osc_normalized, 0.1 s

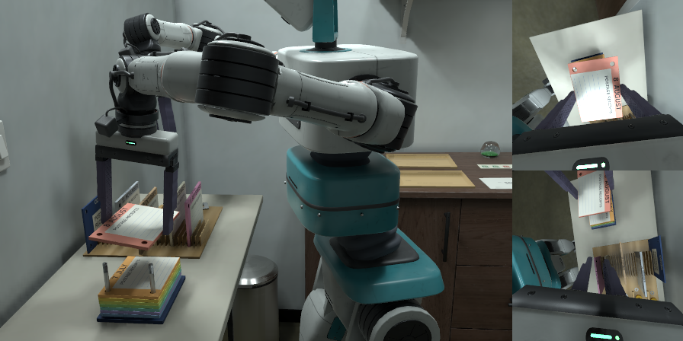R 394 -89 226, -12 30 -95, 82 -50 -26, 26. L 446 123 154, 10 -8 -99, 93 -35 12, 104. Base. Camera 360 1019 505, -14 -95 -29, -99 15 -3

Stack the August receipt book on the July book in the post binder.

[-0.082, -0.125, -0.072, -0.086, -0.049, 0.098, 0.59, 0.007, 0.007, -0.073, 0.030, 0.037, 0.039, -0.57, 0.000, 0.000, 0.000]
